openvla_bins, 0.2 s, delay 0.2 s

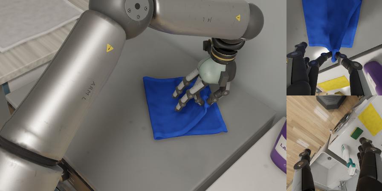R 272 328 360, -5 71 70, 1 -70 71, 126, tips 0 -75 145, 23 74 147, 0 74 147, -23 74 147. L 165 12 975, -13 70 70, 98 1 18, 1, tips 0 10 146, 23 -78 145, 0 -9 148, -23 -78 145. Camera 1656, 5 -71 -70

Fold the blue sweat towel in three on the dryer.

128 128 128 128 128 128 255 128 128 128 128 128 128 128 128 128 128 128 128 97 120 114 128 128 128 0 128 128 128 128 128 128 128 128 128 128 128 128
